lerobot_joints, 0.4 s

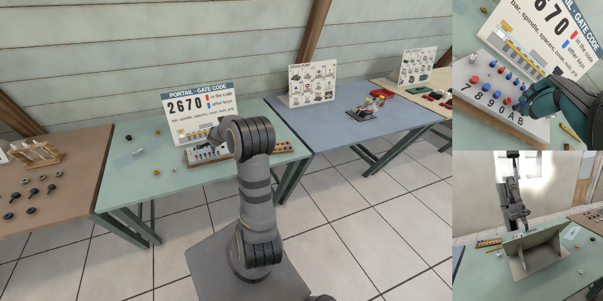R joints 21 27 10 109 -55 12 60, 545 -107 73, 1 0 -100, 93 -37 1, 5, tips 13 30 104, 20 46 106, 6 49 106. Torso joints 517. Base. Camera 9 119 688, 59 -33 -74, -49 -87 0
{"j1.pos": 20.7, "j2.pos": 26.6, "j3.pos": 10.2, "j4.pos": 109.4, "j5.pos": -55.5, "j6.pos": 11.7, "j7.pos": 60.5, "grip.pos": 6, "thumb_x.pos": 12.8, "thumb_y.pos": 30.0, "thumb_z.pos": 104.4, "index_x.pos": 20.4, "index_y.pos": 46.1, "index_z.pos": 105.5, "middle_x.pos": 5.5, "middle_y.pos": 48.6, "middle_z.pos": 105.5, "t1.pos": 516.5, "forward.pos": 0.0, "left.pos": 0.0, "turn_left.pos": 0.0}

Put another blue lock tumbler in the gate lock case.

{"j1.pos": 11.5, "j2.pos": 29.3, "j3.pos": -0.5, "j4.pos": 109.9, "j5.pos": -61.4, "j6.pos": 6.2, "j7.pos": 69.6, "grip.pos": 0, "thumb_x.pos": 13.0, "thumb_y.pos": 35.7, "thumb_z.pos": 102.8, "index_x.pos": 19.6, "index_y.pos": 44.1, "index_z.pos": 105.6, "middle_x.pos": 5.2, "middle_y.pos": 45.3, "middle_z.pos": 103.9, "t1.pos": 516.5, "forward.pos": 0.0, "left.pos": 0.0, "turn_left.pos": 0.0}
